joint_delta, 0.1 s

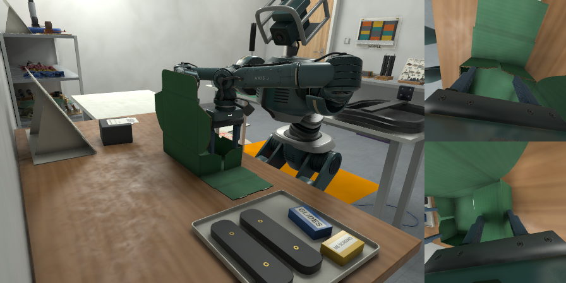R joints 88 45 -86 115 -101 64 -113, 476 -78 74, 34 40 -85, 14 -92 -38, 51. L joints 110 36 -107 100 105 -83 150, 459 147 82, 0 0 -100, 100 -1 0, 81. Torso joints 243. Base. Camera 965 807 399, -54 -77 -34, -82 56 3

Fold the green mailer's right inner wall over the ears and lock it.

R516462477497457550551499 L491500495499493509497501 B500500500
